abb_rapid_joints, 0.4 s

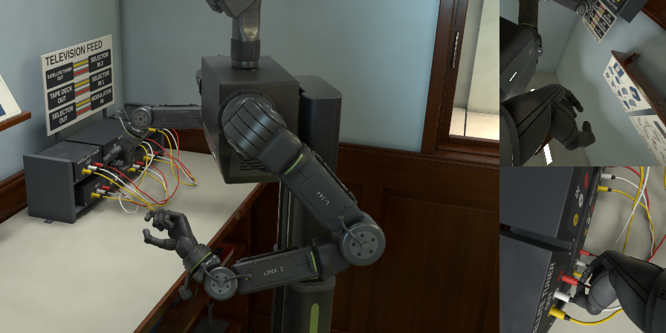R joints -37 48 37 96 67 -58 123, 366 -564 141, 83 34 -45, -27 -47 -84, 0, tips 15 30 90, 16 45 92, 5 37 62, -8 34 55, -17 33 50. L joints -49 10 1 126 -24 59 -43, 286 155 291, 91 3 41, 17 89 -43, 11, tips 14 -23 91, 14 -56 92, 6 -37 63, -8 -34 56, -18 -33 50. Torso joints 842. Base. Camera 345 1395 892, -20 -91 -36, -98 21 3
T_ROB_R: MoveAbsJ [-37.0,48.4,36.6,96.2,66.7,-57.5,123.5], vmax, fine, tool0;
T_ROB_R: g_MoveTo 0.0;
T_ROB_R: Set_thumb [14.6,30.1,90.2];
T_ROB_R: Set_index [15.8,44.7,91.6];
T_ROB_R: Set_middle [5.2,36.6,61.8];
T_ROB_R: Set_ring [-7.9,34.0,54.9];
T_ROB_R: Set_little [-17.5,32.8,49.7];
T_ROB_L: MoveAbsJ [-49.1,10.1,1.0,126.3,-24.3,58.5,-43.3], vmax, fine, tool0;
T_ROB_L: g_MoveTo 10.6;
T_ROB_L: Set_thumb [14.3,-23.1,90.7];
T_ROB_L: Set_index [14.3,-55.7,92.1];
T_ROB_L: Set_middle [5.6,-36.9,62.6];
T_ROB_L: Set_ring [-8.3,-33.9,55.7];
T_ROB_L: Set_little [-18.0,-33.0,50.2];
Set_torso [841.9];
Set_base [0.0,0.0,0.0];

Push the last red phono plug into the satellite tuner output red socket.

T_ROB_R: MoveAbsJ [-35.4,49.4,35.4,94.5,67.1,-57.5,123.2], vmax, fine, tool0;
T_ROB_R: Set_thumb [17.6,47.5,79.5];
T_ROB_R: Set_index [19.8,27.6,79.2];
T_ROB_R: Set_middle [5.3,36.7,56.6];
T_ROB_R: Set_ring [-8.8,34.0,50.8];
T_ROB_R: Set_little [-16.6,32.9,46.2];
T_ROB_L: MoveAbsJ [-49.0,10.1,0.9,126.3,-24.4,58.4,-43.3], vmax, fine, tool0;
T_ROB_L: Set_thumb [14.4,-22.5,90.7];
T_ROB_L: Set_index [14.3,-55.5,92.0];
T_ROB_L: Set_middle [5.5,-36.9,62.7];
T_ROB_L: Set_ring [-8.5,-34.1,54.9];
T_ROB_L: Set_little [-17.4,-33.1,49.6];
Set_base [0.1,-0.1,0.0];
